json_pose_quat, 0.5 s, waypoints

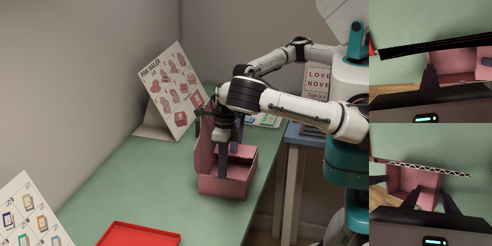R 431 -119 72, 1 38 -92, -2 -92 -38, 63. L 436 81 85, 0 6 -100, -2 -100 -6, 0. Base. Camera 155 1489 969, 25 -86 -44, -96 -27 -1
{"right": {"position": [0.431, -0.119, 0.072], "rotation": [0.195, -0.981, 0.010, -0.003], "gripper": 0.063}, "left": {"position": [0.436, 0.081, 0.085], "rotation": [0.031, -0.999, 0.012, -0.001], "gripper": 0.000}, "base": [0.000, 0.000, 0.000]}

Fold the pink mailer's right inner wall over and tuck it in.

{"right": {"position": [0.433, -0.117, 0.041], "rotation": [0.018, -1.000, 0.010, -0.001], "gripper": 0.039}, "left": {"position": [0.436, 0.080, 0.077], "rotation": [0.028, -1.000, 0.013, 0.001]}}
